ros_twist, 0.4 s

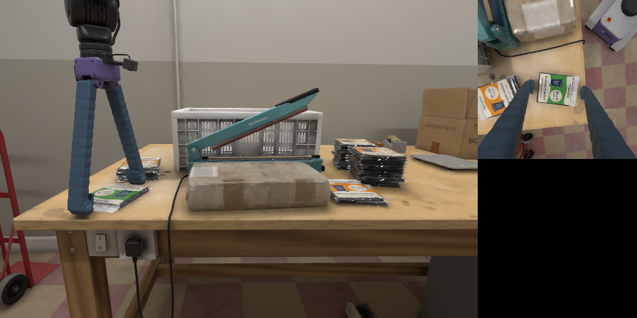R 955 -123 770, -1 -1 -100, -52 85 0, 172. Camera 323 93 997, 67 -71 -23, -72 -69 1

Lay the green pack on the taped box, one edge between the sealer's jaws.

twist: {linear: {x: 0.000, y: 0.001, z: -0.005}, angular: {x: 0.00, y: 0.00, z: 0.00}}
gripper: {position: 0.172}
